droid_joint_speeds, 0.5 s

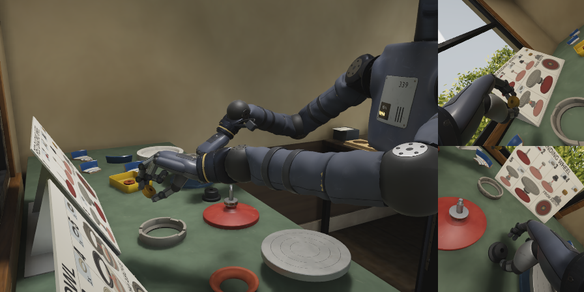R joints 28 47 -29 110 48 -72 13, 539 -246 71, 0 0 -100, 92 38 0, 56, tips 15 11 124, 23 82 125, 7 82 126, -10 40 66, -21 39 60. L joints 70 34 -87 91 -8 -35 78, 703 55 152, 65 -17 -74, -64 40 -65, 22, tips 14 -27 124, 24 -64 125, 6 -64 125, -10 -43 56, -22 -42 51. Torso joints 676. Base. Camera 644 800 434, -12 -96 -24, -99 12 0

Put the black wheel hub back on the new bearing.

[-0.12, -0.04, -0.05, -0.11, -0.10, 0.19, -0.05, 0.42, 0.000, 0.000, 0.000, 0.000, 0.000, 0.000, 0.000, 0.000, 0.000, 0.000, 0.000, 0.000, 0.000, 0.000, 0.000, 0.00, 0.00, 0.00, 0.00, 0.00, 0.00, 0.00, 0.93, 0.000, 0.000, 0.000, 0.000, 0.000, 0.000, 0.000, 0.000, 0.000, 0.000, 0.000, 0.000, 0.000, 0.000, 0.000, 0.000, 0.000, 0.000, 0.000]
